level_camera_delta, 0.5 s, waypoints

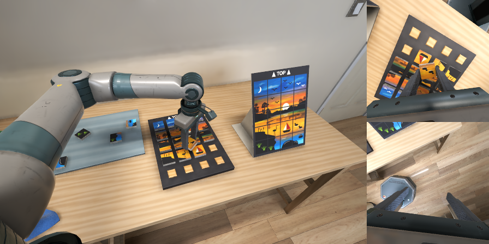R 538 338 100, 0 100 0, 96 0 -29, 128. L 23 540 441, -1 100 -1, -59 -1 -81, 49. Base. Head 17 44. Camera 612, 0 70 72, 100 0 0

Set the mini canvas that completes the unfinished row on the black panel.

R499500500500500500500 L598515506501571499494 B500500500
